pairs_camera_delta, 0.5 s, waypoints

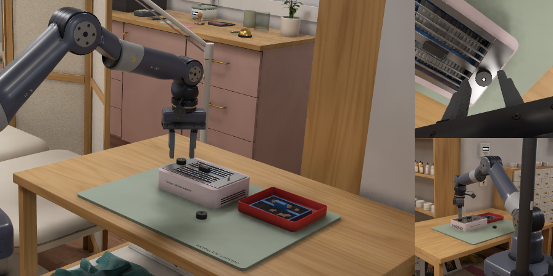R -68 41 1835, -6 95 30, -98 -1 -18, 42. Camera 688, 6 -95 -30

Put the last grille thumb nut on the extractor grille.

position x=+15 y=-6 z=-54 rotation rx=+2.7 ry=-38.9 rz=-12.8
